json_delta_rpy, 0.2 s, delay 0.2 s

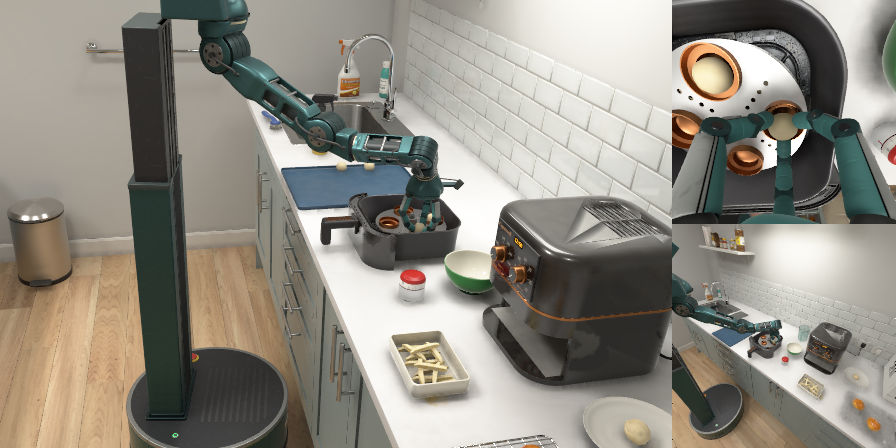R 603 -212 83, 0 0 -100, -41 -91 0, 25, tips 0 -22 151, 17 10 151, -18 10 151. Base. Camera 255 -1823 878, 7 90 -44, 100 -5 5

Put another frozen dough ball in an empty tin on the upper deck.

{"arm": {"grip": 0.18, "thumb": {"thumb_x": 0.0, "thumb_y": -5.0, "thumb_z": 1.0}, "index": {"index_x": 5.0, "index_y": 5.0, "index_z": 1.9}, "middle": {"middle_x": -5.2, "middle_y": 3.1, "middle_z": 2.0}}}
